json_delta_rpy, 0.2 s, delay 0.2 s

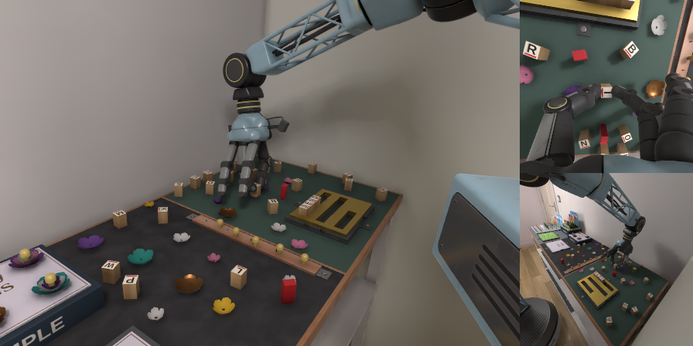R 698 436 45, -22 -18 -96, -89 44 12, 14, tips 0 -19 175, 30 105 171, 0 17 177, -30 104 172. Base. Camera -102 374 394, 93 6 -37, 9 -99 6

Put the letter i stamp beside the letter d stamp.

{"arm": {"position": {"x": -4.1, "y": -22.0, "z": 21.5}, "rotation": {"roll": 0.8, "pitch": 1.0, "yaw": -12.6}, "grip": 0.00, "index": {"index_x": 0.0, "index_y": 1.7, "index_z": -1.6}}}
